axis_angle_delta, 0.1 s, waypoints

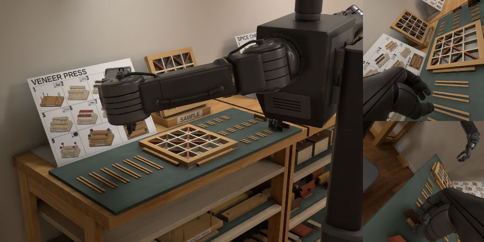R 282 -475 30, 25 4 -97, 26 96 11, 12, tips 13 27 104, 20 52 106, 5 51 105, -8 33 56, -18 33 51. L 519 108 164, 0 0 -100, -49 87 0, 13, tips 13 -27 105, 20 -52 106, 5 -52 105, -8 -34 56, -18 -33 50. Base. Camera -320 1216 705, 48 -80 -35, -86 -51 0

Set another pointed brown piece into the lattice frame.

right position: 0.0 0.0 0.0; rotation: -0.12 0.11 -0.99 0.7; gripper: 0.8; thumb: 0.0 0.2 0.1; index: -0.1 -0.3 0.0; middle: -0.1 -0.3 -0.1; ring: 0.0 0.0 0.0; little: 0.1 -0.1 0.0
left position: 0.0 0.0 0.0; rotation: -0.46 -0.71 -0.53 0.5; gripper: 1.3; thumb: 0.0 0.0 0.0; index: 0.0 0.0 0.0; middle: 0.0 0.0 0.0; ring: 0.0 0.1 0.0; little: 0.0 0.0 0.0
base: 0.0 0.0 0.0
